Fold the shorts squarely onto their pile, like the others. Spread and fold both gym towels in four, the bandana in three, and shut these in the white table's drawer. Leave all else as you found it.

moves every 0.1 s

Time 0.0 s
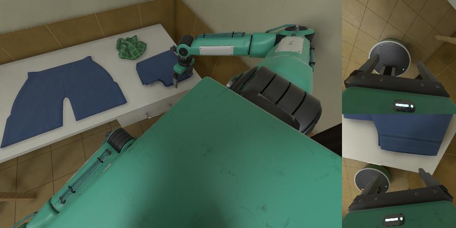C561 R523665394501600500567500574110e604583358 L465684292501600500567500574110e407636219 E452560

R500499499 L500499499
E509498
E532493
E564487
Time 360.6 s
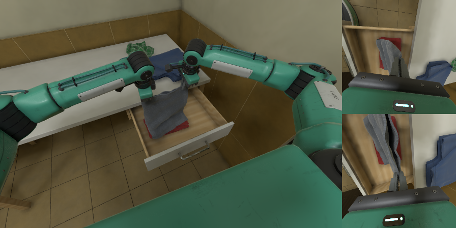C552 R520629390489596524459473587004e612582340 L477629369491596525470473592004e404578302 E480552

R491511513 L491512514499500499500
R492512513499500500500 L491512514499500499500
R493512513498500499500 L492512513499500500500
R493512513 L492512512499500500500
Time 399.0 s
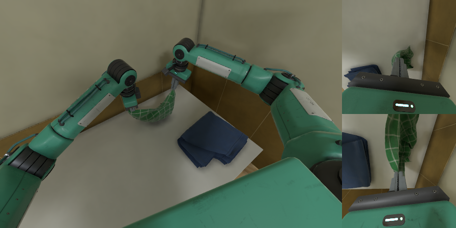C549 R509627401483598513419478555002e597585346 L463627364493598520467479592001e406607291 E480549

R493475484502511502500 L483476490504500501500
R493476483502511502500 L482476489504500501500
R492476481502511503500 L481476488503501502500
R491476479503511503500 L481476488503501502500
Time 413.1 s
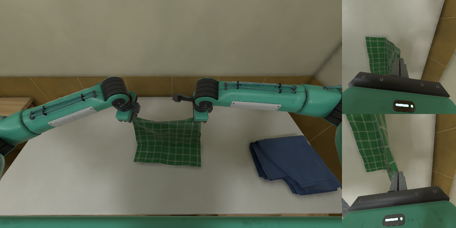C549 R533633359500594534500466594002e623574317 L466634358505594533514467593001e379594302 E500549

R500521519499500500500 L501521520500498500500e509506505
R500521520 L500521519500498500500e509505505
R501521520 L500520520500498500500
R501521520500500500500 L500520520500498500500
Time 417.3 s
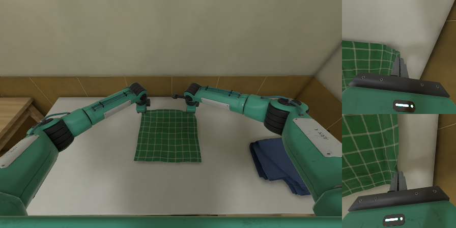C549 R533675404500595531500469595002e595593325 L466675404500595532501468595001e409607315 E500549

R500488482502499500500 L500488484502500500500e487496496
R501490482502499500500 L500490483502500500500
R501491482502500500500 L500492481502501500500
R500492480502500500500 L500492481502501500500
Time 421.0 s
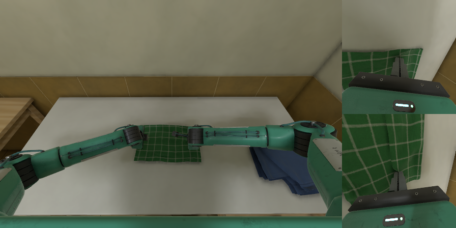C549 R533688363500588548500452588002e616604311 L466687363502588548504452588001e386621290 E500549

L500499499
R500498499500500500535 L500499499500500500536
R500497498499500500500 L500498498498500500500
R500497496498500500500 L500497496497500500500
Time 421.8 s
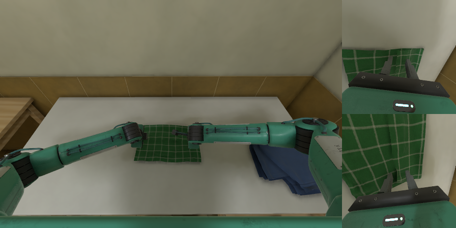C549 R533685361500591542500458591037e616602312 L466685361502591542504458591037e386620291 E500549

R501494497496500500500 L500494496497500500500
R500495496497500500500 L500494496497500500500
R500496497
hold
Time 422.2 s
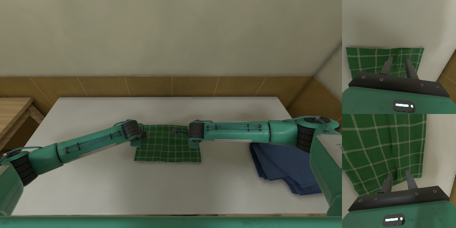C549 R533684360500592539500461592037e616601313 L466684361502592539504461592037e386619292 E500549

hold
R500497498 L501497498499500501500
R501487493496500500500 L501487493496500501500
R502478487492500500500 L500477486493500500500e496489507
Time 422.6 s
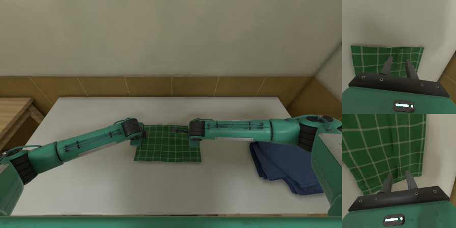C549 R533680358500594535500465594037e617599313 L466680359502594535504465593037e386618292 E500549

R504480482491500500500 L499479481491500500500e496489506
R506487477490499500500 L498488478490500501500e498493504
R508493473489500500500 L497494475489499501500
R510496470489500500500 L496496473489499500500
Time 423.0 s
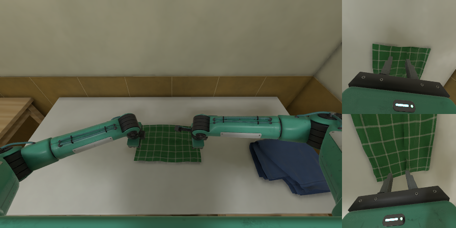C549 R536675348500598520500480598037e621595312 L465675349501598521504479598037e383614293 E500549

R511499468489500500500 L496498471489499500500
R511501469489501500500 L496500470489499500500
R508504470489501500500 L496505470489498501500
R506507472490501500500e504501496 L497508472489499501500e498501497
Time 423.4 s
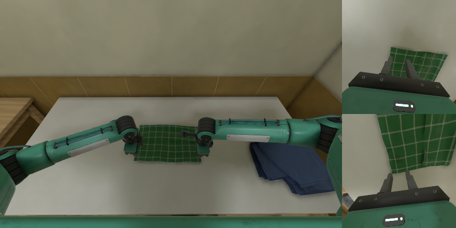C549 R540677335500600504501496600037e626595309 L464677336500600504502496600037e381615291 E500549

R504505483493501500500 L498506482493500500500
R502501495
hold
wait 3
R499499499
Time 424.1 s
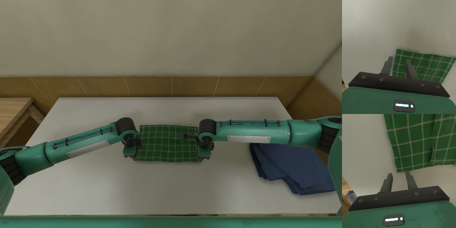C549 R541678332500600500501500600037e627595308 L463678334500600500502500600037e381615290 E500549

hold
hold
hold
R501506499501500500500 L501505498
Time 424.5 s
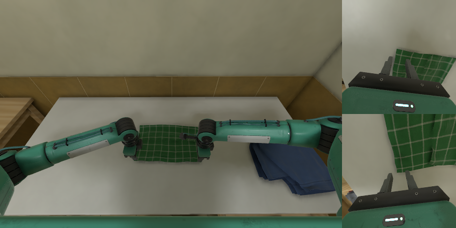C549 R541678333500600500501500600037e627595309 L463678334500600500502500600037e381615290 E500549

R501512499502499500500 L502512498501500500500
R500515499 L502514498502500500500
R500514499501499500500 L501514498
R500514499 L500515498
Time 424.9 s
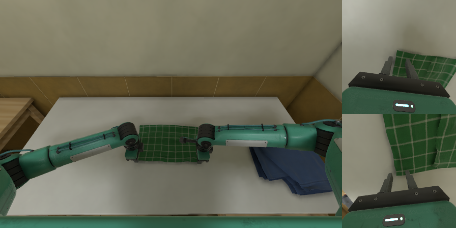C549 R541685332500600502500498600037e626598308 L464685333500600502502498600037e382618289 E500549

R500514499 L500514499
R500514499 L500514499501500500500
R501513499 L500513499
R500508499 L500507499
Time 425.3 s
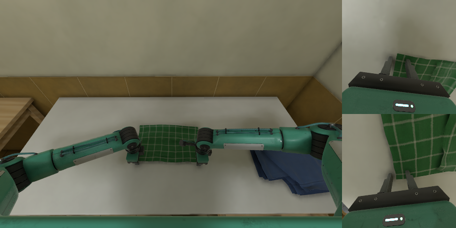C549 R541691332500600502500498600037e624601307 L464691333500600502502498600037e383620287 E500549

R500502499
hold
L500500500
R500501499500500500497 L500500500500500500497
R500501500501500500496 L500500501501500500500
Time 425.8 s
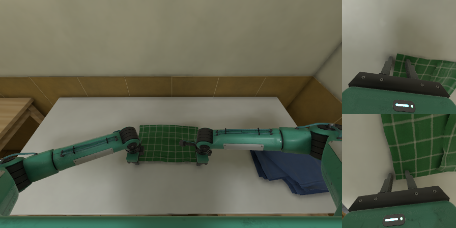C549 R541691333500600503500497600034e624602307 L464691333500600502502498600034e383620288 E500549

R500501502502500500500 L500500503503500500497
R500501503503500500497 L500500504504500500500
R500501504504500500500 L500500504504499500497
R501501504504500500497 L500501504503499500500
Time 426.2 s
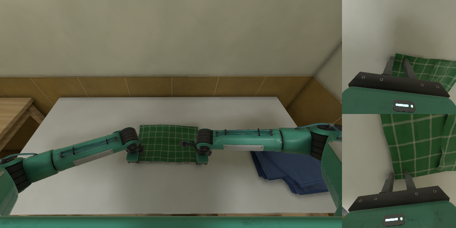C549 R541690334500600506500494600031e624602308 L464691335500600506502494600029e383620288 E500549

R501501505504500500500 L500501504503500500497
R501501505504500500497 L500501505504500500500
R501502505504500500500 L500501504504500500497
R500502505504500500497 L500501504504500500500
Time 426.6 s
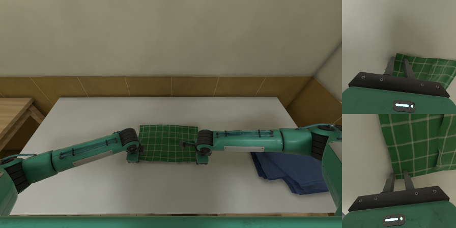C549 R541690335500600510500490600026e625602308 L464690336500600510502490599025e383620287 E500549

R500502505505500500500 L500501504504500500497e499499501
R500502506505500500500 L500501504504499500500e499499501
R501502505504500500497 L500501503504499500497
L500502502503500500500
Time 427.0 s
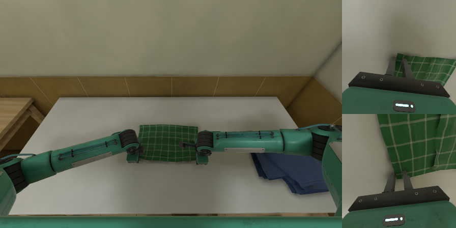C549 R541690336500599514499486599022e625602307 L464690337500599515501485599020e382620287 E500549

R501503503502501501497 L500502501502500500497
hold
R500503502502500500497 L500502501501500501497
hold
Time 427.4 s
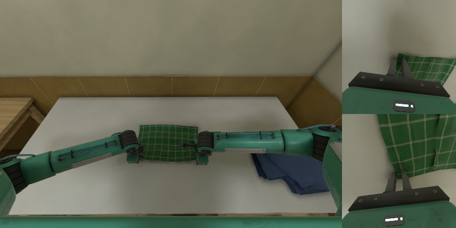C549 R541690336500599515500485599017e625602307 L464690337500599516502484599015e382620287 E500549

R500502503502500500497 L500502501500500500497
hold
R500502502501500500497 L500501501501500500497
hold
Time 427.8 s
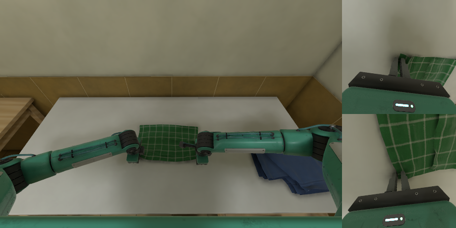C549 R541690336500599515500485599012e625602307 L464690337500599516502484599008e382620287 E500549

R500502502501500500497 L500501500500500500497
hold
R500502501501500500497
R500500500500500500500 L500500499
